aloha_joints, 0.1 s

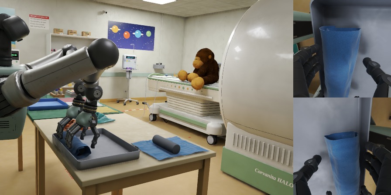R joints 121 26 -110 128 -66 30 4, 349 -84 853, -21 1 -98, -97 -13 20, 90, tips 0 -54 145, 23 54 146, 0 53 147, -23 53 146. L joints 120 24 -109 130 -61 28 24, 329 57 851, -21 -5 -98, 97 12 -21, 91, tips 0 54 145, 23 -54 147, 0 -54 146, -23 -53 147. Torso joints 572. Base. Camera 135 -1174 1233, 42 89 -15, 91 -42 5
[2.102, 0.425, -1.901, 2.269, -1.066, 0.488, 0.427, 0.72, 0.000, 0.054, 0.145, 0.023, -0.054, 0.147, 0.000, -0.054, 0.146, -0.023, -0.053, 0.147, 2.105, 0.459, -1.920, 2.227, -1.146, 0.515, 0.068, 0.71, 0.000, -0.054, 0.145, 0.023, 0.054, 0.146, 0.000, 0.053, 0.147, -0.023, 0.053, 0.146, 0.572, 0.000, 0.000, 0.000]

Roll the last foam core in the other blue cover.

[2.112, 0.428, -1.894, 2.265, -1.072, 0.504, 0.424, 0.72, 0.000, 0.055, 0.145, 0.023, -0.054, 0.147, 0.000, -0.053, 0.146, -0.023, -0.053, 0.147, 2.115, 0.460, -1.916, 2.217, -1.153, 0.531, 0.058, 0.72, 0.000, -0.055, 0.145, 0.023, 0.054, 0.147, 0.000, 0.054, 0.146, -0.023, 0.053, 0.146, 0.572, 0.000, 0.000, 0.000]
